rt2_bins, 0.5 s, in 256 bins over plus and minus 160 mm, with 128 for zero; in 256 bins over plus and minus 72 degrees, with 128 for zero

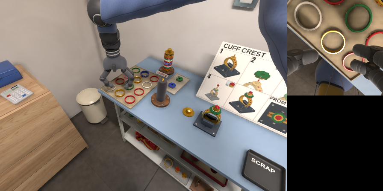R 610 298 73, 1 -1 -100, 36 -93 1, 56, tips 0 -40 165, 15 39 167, -15 39 167. Camera 134 22 531, 68 20 -71, 28 -96 0

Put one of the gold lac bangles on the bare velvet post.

0 133 134 98 128 128 128 160 128 128 128 128 128 128 128 128 128
